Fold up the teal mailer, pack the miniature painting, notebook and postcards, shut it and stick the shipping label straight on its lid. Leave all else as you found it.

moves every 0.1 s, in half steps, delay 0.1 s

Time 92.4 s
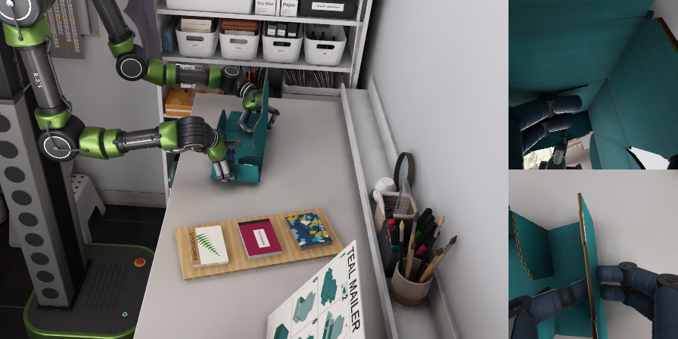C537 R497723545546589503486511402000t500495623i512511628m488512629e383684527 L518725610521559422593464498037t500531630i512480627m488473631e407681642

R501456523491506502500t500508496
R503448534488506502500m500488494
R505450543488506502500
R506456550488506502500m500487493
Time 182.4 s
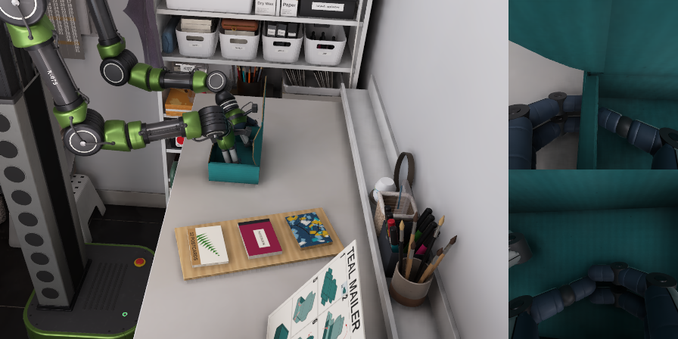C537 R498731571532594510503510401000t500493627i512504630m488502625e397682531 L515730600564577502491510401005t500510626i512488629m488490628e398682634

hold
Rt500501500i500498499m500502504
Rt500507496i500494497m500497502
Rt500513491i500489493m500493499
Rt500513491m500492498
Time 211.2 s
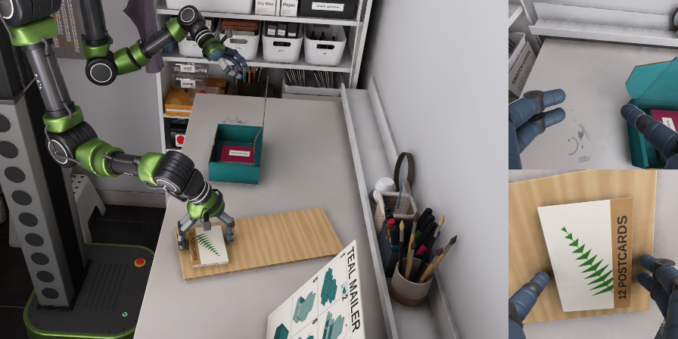C537 R481725477500600501402500480104t500439645i512560646m488560647e391683519 L500680631578562493492500400060t500539638i512462639m488462638e381684638

R497506500t500513500i500487500m500488500
Rt500513500m500487500
Rt500513500i500486501m500486501
Rt500503501i500497501m500497501
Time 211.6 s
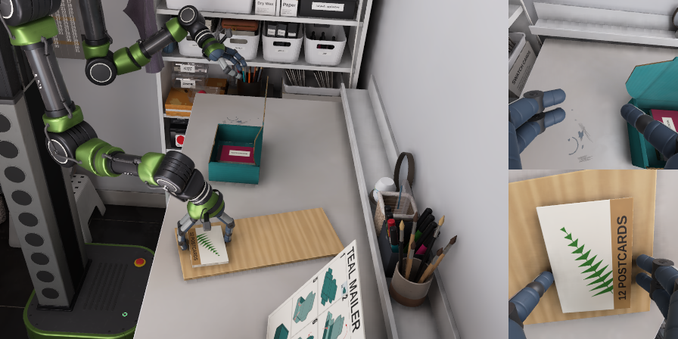C537 R481725477500600500402500480092t500446645i512555646m488555646e392683519 L499680631578562493492500400060t500539638i512462639m488462638e381684638

R498506501t500508501i500491501m500492501
Rt500515500i500486501m500486501
Rt500519499i500481501m500482501
Ri500482500m500482500
Rt500518499i500481500m500481500
hold
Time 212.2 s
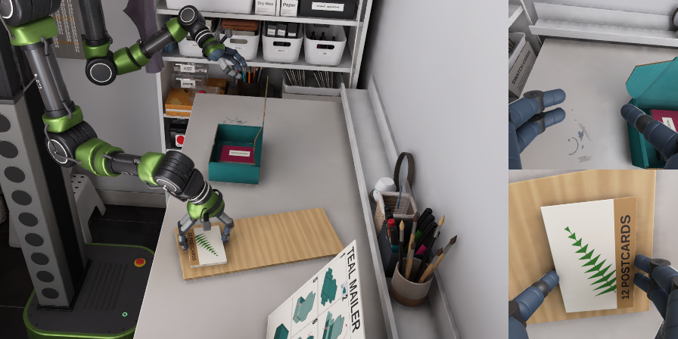C537 R481725477500600500402500480084t500452645i512553646m488553646e392683519 L500680631578562493492500400060t500539638i512462639m488462638e382684638

Rt500518499i500481500m500481500
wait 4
R498502501
R498484501
R498458501
R500424500
R497408500
R496428501
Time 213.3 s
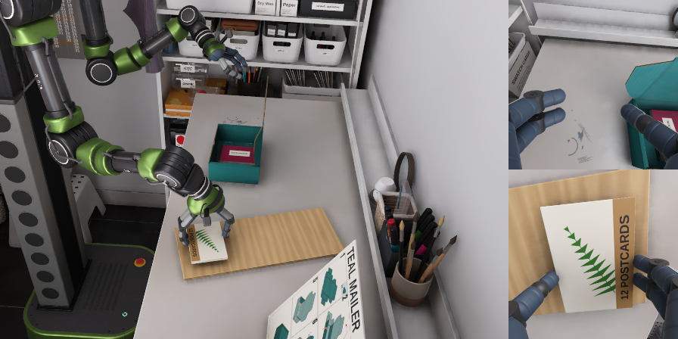C537 R481720477500600500402500480083t500451645i512552646m488552646e392683519 L500680630578562493492500400060t500539638i512462639m488462638e382684638

R496460501
hold
hold
hold
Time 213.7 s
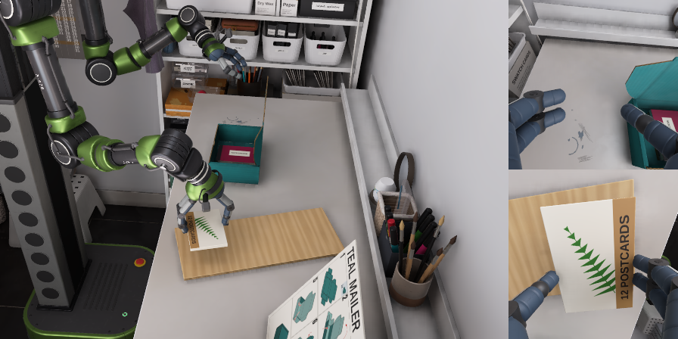C537 R481711477500600500402500480083t500451645i512552646m488552646e394682517 L500680631578562493492500400060t500539638i512462639m488462638e381684638

R500496540495470497500
R499490579489440491500
R498488609484418487500
R496486616486412486500
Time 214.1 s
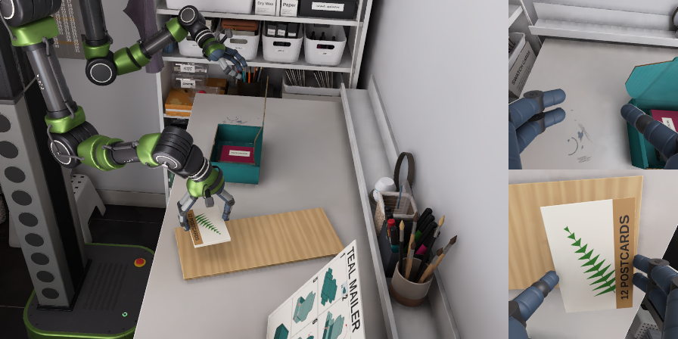C537 R481710483502600498406501466083t500451645i512552646m488552646e393683519 L500680630578562493492500400060t500539638i512462639m488462638e381684638

R498488618486410486500
R501488615486408486500
R501490615486408486500
R502488614487410488500
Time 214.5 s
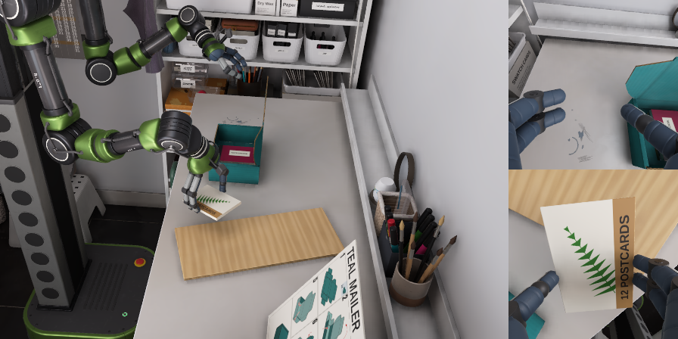C537 R481708503513599492437502423083t500451645i512552646m488552646e388684524 L500680631578562493492500400060t500539638i512462639m488462638e381684638

R505488617489416491500
R511490617492426497500
R520492625499450508500
R529494633504476520500
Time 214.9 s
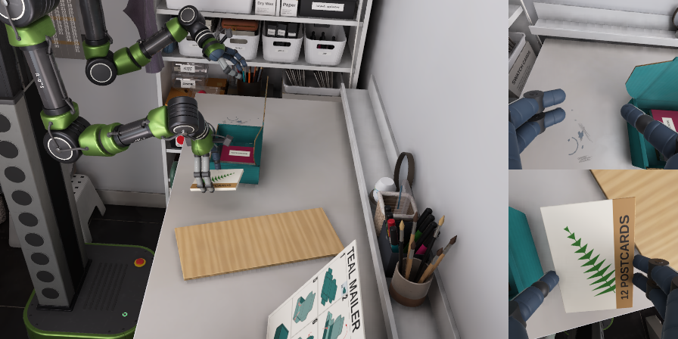C537 R483706522523597493482497402083t500451645i512552646m488552646e388684525 L500680631578562493492500400060t500539638i512462639m488462638e381684638

R537496636508492530500
R541498638509498532500
R539500638508500528500
R534504639506502519500
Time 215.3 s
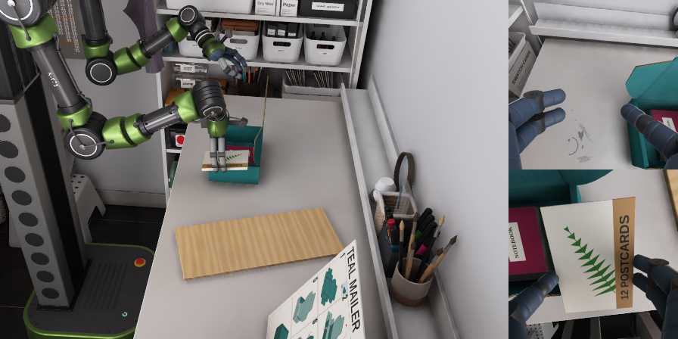C537 R489706546509600498494498400083t500451645i512552646m488552646e402681528 L500680631578562493492500400060t500539638i512462639m488462638e381684638

R526512633503502510500
R522524618
R515546582501500502500
R512566545
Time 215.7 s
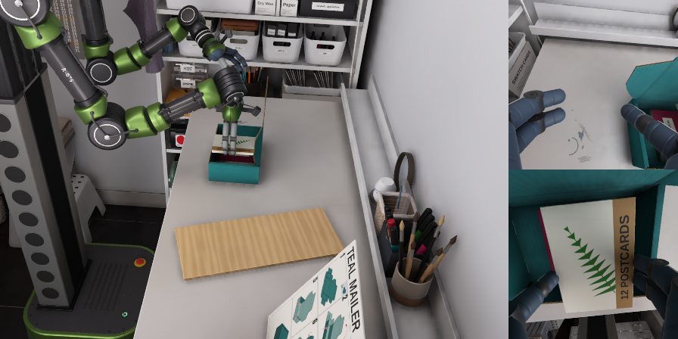C537 R494708569500600500494500400083t500451645i512552646m488552646e412677535 L500680631578562493492500400060t500539638i512462639m488462638e381684638

R507566515
R504554502t500514499i500487500m500487500
R502530499t500505500i500496500m500496500
Rt500499500i500501500m500501500
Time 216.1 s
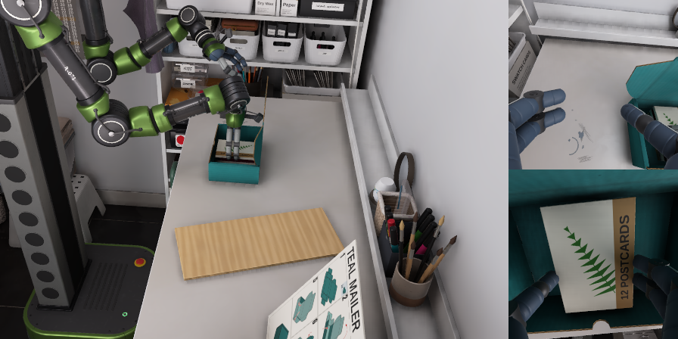C537 R496719575499600500494500400083t500451645i512552646m488552646e413677536 L500680631578562493492500400060t500539638i512462639m488462638e381684638

R499502498t500498500i500502500m500502500
Rt500497500i500503500m500503500
Rt500497500i500504500m500504500
Rt500491500i500507500m500507500
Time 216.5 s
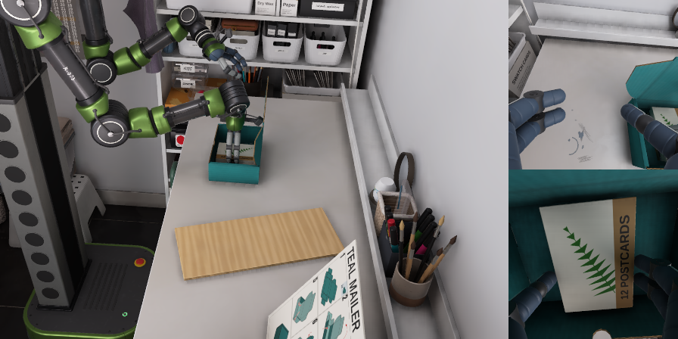C537 R496721575500600500494500400089t500448645i512554646m488555646e412677536 L500680631578562493492500400060t500539638i512462639m488462638e381684638

Rt500493500i500503500m500503500
hold
hold
hold
hold
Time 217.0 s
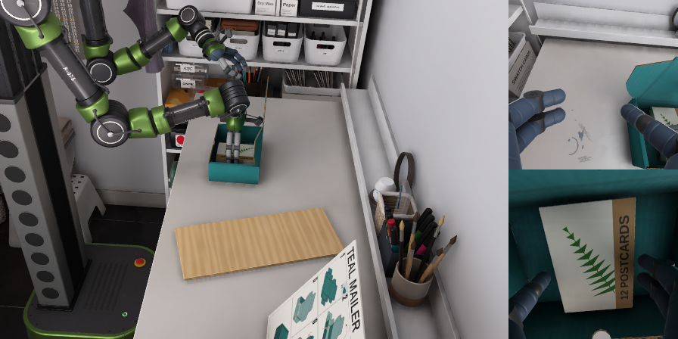C537 R496721575500600500494500400101t500441645i512559646m488559646e412677536 L500680631578562493492500400060t500539638i512462639m488462638e381684638

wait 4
R499494498 L499494498
R499482498e503484500 L499482498e503484500
R499464498e503466500 L499464498e503466500
R497446500e503450500 L497448500e503452500
R497436500e503446500 L496436498e507448502
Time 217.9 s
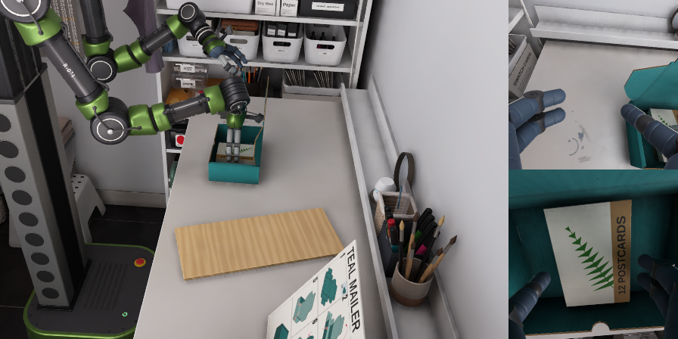C537 R497717574500600500494500400101t500441645i512559646m488559646e412675536 L500676631578562493492500400060t500539638i512462639m488462638e382682638

R497438500e503446500 L496436498e507448502
R497444500e503448500 L497442500e506448500
R497450500e503448500 L497450500e503448500
R497452500e500448500 L497454500e500448500
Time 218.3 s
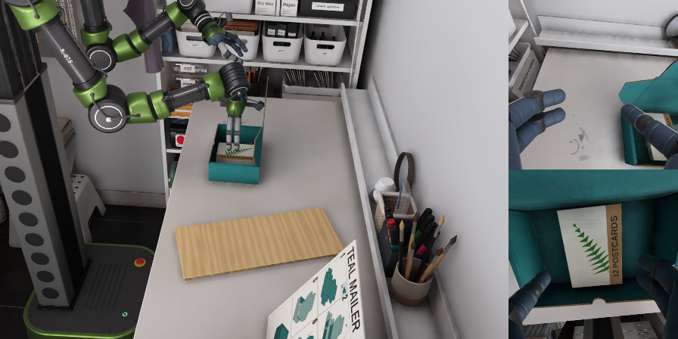C537 R496707575500600500493500400101t500441645i512559646m488559646e412666536 L500666631578562493492500400060t500539638i512462639m488462638e382673638

R499462498e500448500 L497462500e494448500
R499476498 L497476500
hold
hold
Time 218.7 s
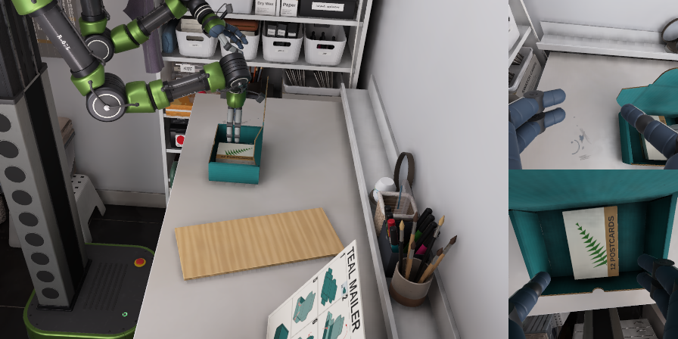C537 R496701575500600500494500400101t500441645i512559646m488559646e412657536 L500660631578562493492500400060t500539638i512462639m488462638e381664638

hold
hold
R497498500
R496500493500500497500t500505500i500495500m500495500 L499500493506502498500t500502502i500498502m500498502
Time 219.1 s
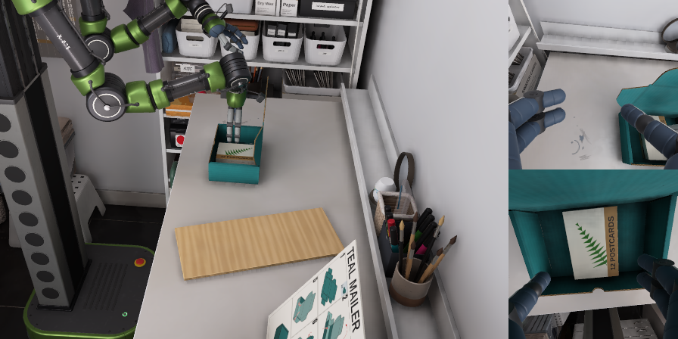C537 R497701574500600500494500400101t500441645i512559646m488559646e412657536 L500660631578562493492500400060t500539638i512462639m488462638e381664638

R491510455493502482500t500513500i500487500m500487500 L515514466535516491500
R487522414487504466500t500513500i500487500m500487500 L532528436567534483500m500499502
R484532382482504455500t500503500i500498500m500498500 L540534408589548474500
R485536371481504450500t500509500i500493500m500493500 L535530394596554471500
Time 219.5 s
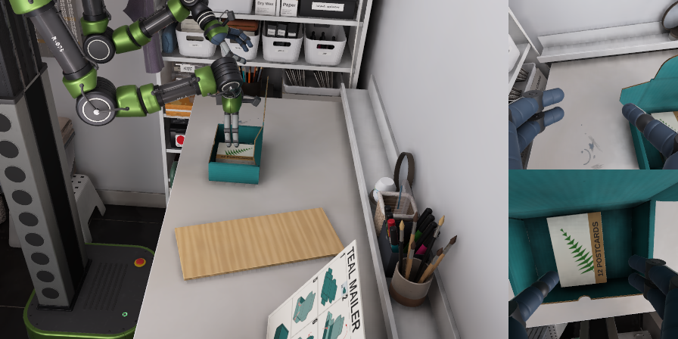C537 R496703566512599495492496400078t500452645i512547646m488547646e406660534 L504663625582558498481524405064t500541640i512460641m488460640e383664638

R485540381481504453500t500504500i500497500m500497500 L528522384596558471500
R486548404483504462500t500510500i500492500m500492500 L518516379593562471500
R491556440489504475500t500499500i500499500m500499500 L508512377590562470500
R495566470494502487500 L503508377586562471500
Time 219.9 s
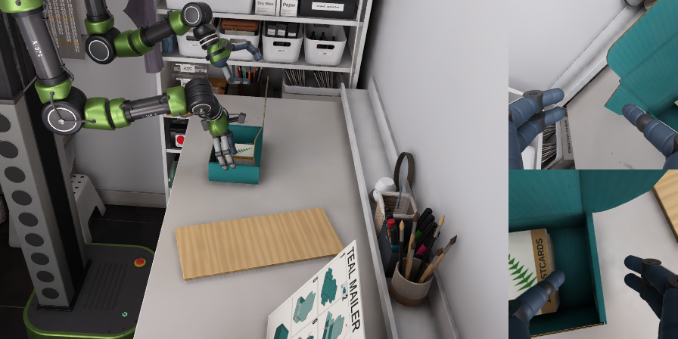C537 R494711546536592485488489401067t500459645i512543646m488543646e388664529 L509667605590543497463575445064t500541640i512460641m488460641e388664637

R499570490 L503504387579556475500
R499572498 L515502400566548478500
R497558500 L541504431544532486500
R496542501 L563504460
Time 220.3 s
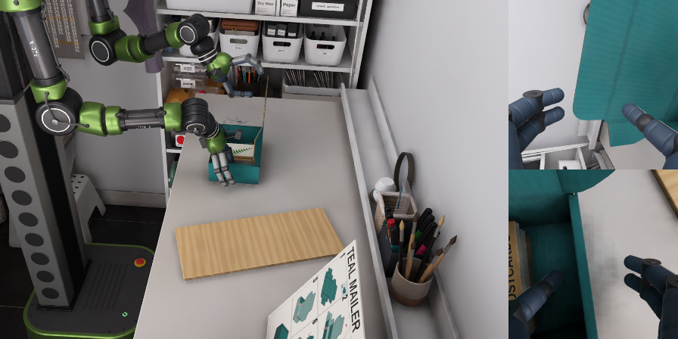C537 R494723544539591483487488402071t500455645i512543646m488544646e384664528 L511668585593533484466594496064t500541640i512460641m488460641e392663633

R496530501 L554502483
R496530501
R496530498t500498501 L508502501500500500500
Rt500497501
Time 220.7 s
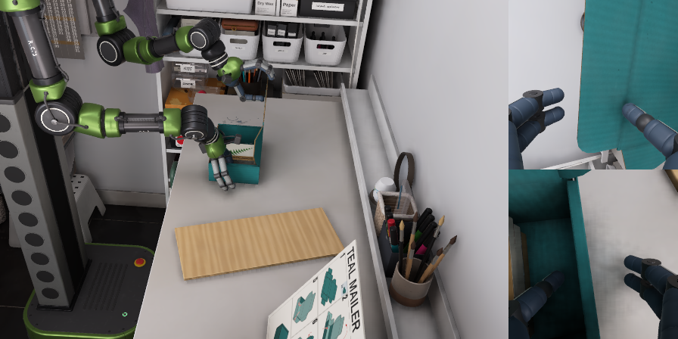C537 R494726544541590486487490401068t500458644i512543646m488544646e384664528 L519668581593532482468595503064t500541640i512460641m488460641e400662628

Rt500495502
L503500500
Rt500494502
Rt500493502
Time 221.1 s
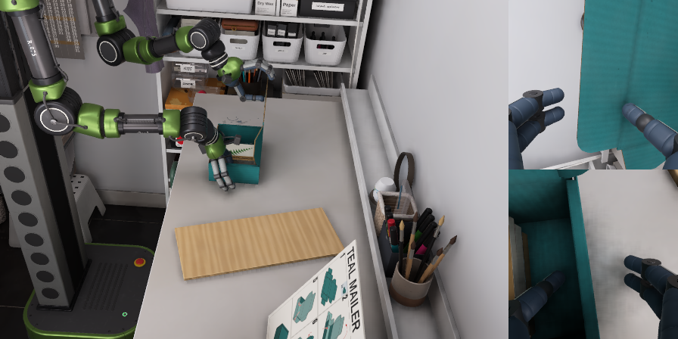C537 R494726544541590487487492401068t500458644i512543646m488544646e384664528 L519669582593532482468595503064t500541640i512460641m488460641e400662628

Rt500492502
hold
R496528498t500492502 L504502499
Rt500491502
hold
Rt500490501
Rt500489501
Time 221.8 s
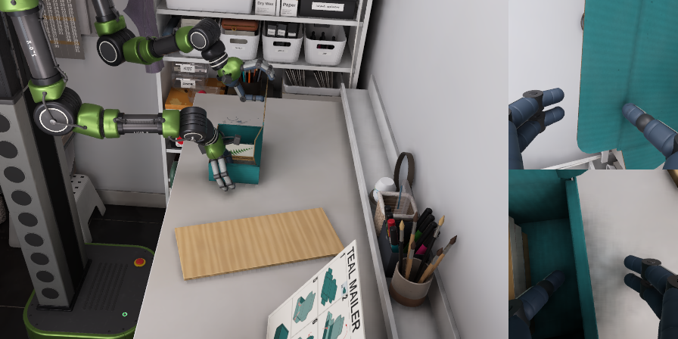C537 R494725544542590488487492401069t500458646i512543646m488544646e384664528 L519669581593532482468595503064t500541640i512460641m488460641e401662628

hold
Rt500488500 L507514502501500507500t500499499i500501499m500501499
L512536505501500520500
Rt500488500 L515550505500500513500t500498500i500502500m500501500
Rt500488500 L510546505497500481500t500492498i500506499m500505499
